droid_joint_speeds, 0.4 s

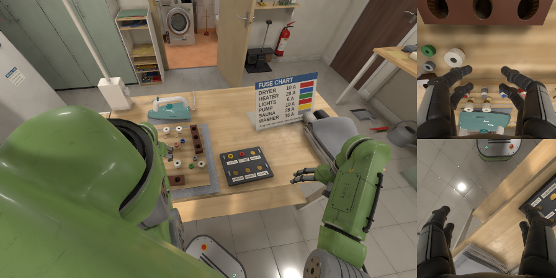R joints -8 -12 85 38 122 145 40, 511 -137 158, 0 0 -100, 0 100 0, 126, tips 18 -74 147, 18 74 147, -18 74 147, -18 -74 147. L joints 57 -25 37 107 134 135 25, 284 474 79, 19 15 -97, -66 75 -1, 51, tips 18 33 147, 18 -34 147, -18 -33 146, -18 33 146. Torso joints 812. Base. Head 37 53. Camera 92 46 764, 48 37 -80, 60 -80 0

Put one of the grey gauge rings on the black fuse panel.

[0.00, 0.00, 0.00, 0.00, 0.00, 0.00, 0.00, 0.00, 0.000, 0.000, 0.000, 0.000, 0.000, 0.000, 0.000, 0.000, 0.000, 0.000, 0.000, 0.000, 0.67, 0.04, -0.04, -0.01, 0.08, -0.08, -0.03, 0.60, 0.000, 0.000, 0.000, 0.000, 0.000, 0.000, 0.000, 0.000, 0.000, 0.000, 0.000, 0.000, 0.000, 0.000, 0.000, 0.000, 0.00, 0.00]
